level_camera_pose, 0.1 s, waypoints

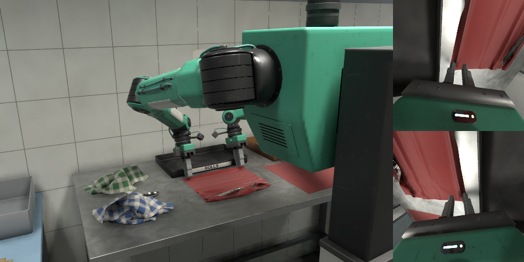R 180 536 1376, 15 94 -32, -40 35 85, 22. L -47 537 1272, 14 94 -31, 40 -34 -85, 18. Base. Camera 567, -1 27 96, 100 3 0
R545634594515594468460535585022 L488634568514594469540466415018 B500500500

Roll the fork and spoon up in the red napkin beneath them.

R546630593515594469460535585034 L488632567514594469540466415034
